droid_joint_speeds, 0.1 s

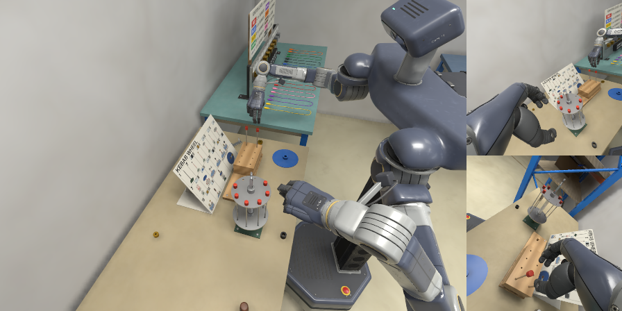R joints 81 69 -78 82 104 -89 -75, 415 -371 999, 0 0 -100, 26 96 0, 32, tips 15 23 125, 24 70 125, 7 70 126, -10 41 66, -21 39 60. L joints 89 71 -40 108 120 -97 -4, 333 291 1237, 0 -42 -91, -79 55 -25, 50, tips 14 -14 124, 24 -79 126, 6 -80 125, -10 -40 66, -21 -39 60. Torso joints 646. Base. Camera 460 648 1753, 6 -71 -71, -100 -5 -4

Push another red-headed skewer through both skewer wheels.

[0.02, -0.23, -0.14, -0.05, -0.20, 0.14, -0.14, 0.70, 0.000, 0.000, 0.000, 0.000, 0.000, 0.000, 0.000, 0.000, 0.000, 0.000, 0.000, 0.000, 0.000, 0.000, 0.000, 0.00, 0.00, 0.00, 0.00, 0.00, 0.00, 0.00, 0.48, 0.000, 0.000, 0.000, 0.000, 0.000, 0.000, 0.000, 0.000, 0.000, 0.000, 0.000, 0.000, 0.000, 0.000, 0.000, 0.000, 0.000, 0.000, 0.00]
